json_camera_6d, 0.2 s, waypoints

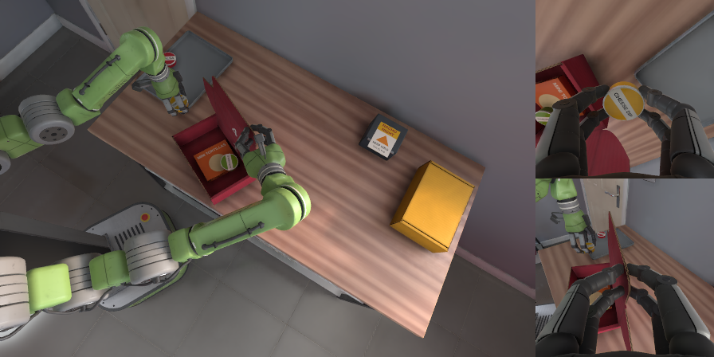R -40 -109 733, -30 -65 70, 93 -36 7, 0, tips 18 -7 146, 18 7 147, -18 7 147, -18 -7 147. L -289 -248 934, 6 28 96, -25 -93 28, 38, tips 19 26 146, 18 -29 146, -18 -27 146, -18 25 146. Base. Camera 947, 7 -31 -95
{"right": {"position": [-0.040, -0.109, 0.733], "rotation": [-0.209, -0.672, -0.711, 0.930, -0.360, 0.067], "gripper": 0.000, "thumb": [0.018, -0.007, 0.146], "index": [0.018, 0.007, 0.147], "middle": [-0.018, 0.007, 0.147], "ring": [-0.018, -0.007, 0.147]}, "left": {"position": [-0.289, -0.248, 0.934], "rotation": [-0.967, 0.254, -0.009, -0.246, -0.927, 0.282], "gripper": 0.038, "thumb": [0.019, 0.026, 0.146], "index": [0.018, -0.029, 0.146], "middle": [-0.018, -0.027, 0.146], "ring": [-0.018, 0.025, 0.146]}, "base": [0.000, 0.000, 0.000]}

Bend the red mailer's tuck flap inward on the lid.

{"right": {"position": [-0.040, -0.109, 0.733], "rotation": [-0.209, -0.672, -0.711, 0.931, -0.360, 0.067], "gripper": 0.000, "thumb": [0.018, 0.018, 0.130], "index": [0.018, -0.030, 0.121], "middle": [-0.018, -0.028, 0.122], "ring": [-0.018, 0.028, 0.122]}, "left": {"position": [-0.256, -0.221, 0.926], "rotation": [-0.910, 0.410, -0.056, -0.410, -0.876, 0.254], "gripper": 0.024, "thumb": [0.019, 0.017, 0.144], "index": [0.018, -0.016, 0.144], "middle": [-0.018, -0.015, 0.143], "ring": [-0.018, 0.014, 0.143]}, "base": [0.000, 0.000, 0.000]}
